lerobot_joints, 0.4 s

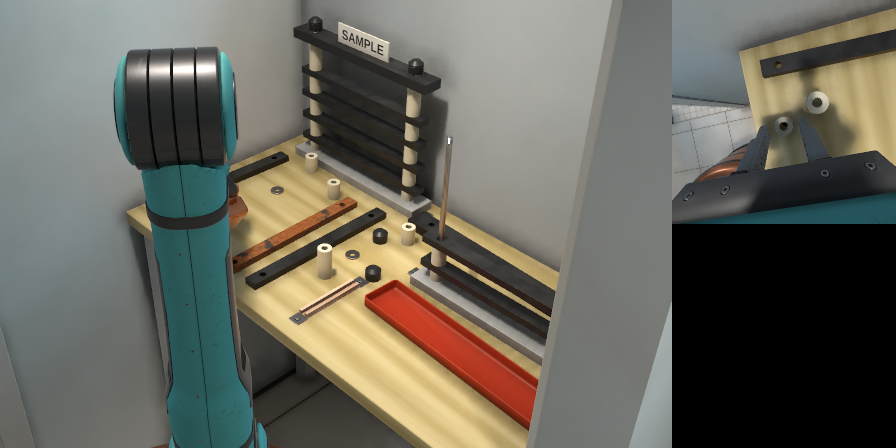R joints -52 -7 132 20 40 130, 335 432 48, 0 36 -93, 100 -2 0, 41. Camera -393 -704 945, 57 59 -57, 72 -69 0
{"j1.pos": -52.2, "j2.pos": -7.3, "j3.pos": 132.3, "j4.pos": 19.8, "j5.pos": 39.7, "j6.pos": 129.8, "grip.pos": 37}

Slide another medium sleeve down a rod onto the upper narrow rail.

{"j1.pos": -52.2, "j2.pos": -5.8, "j3.pos": 133.9, "j4.pos": 21.2, "j5.pos": 36.7, "j6.pos": 128.0, "grip.pos": 37}
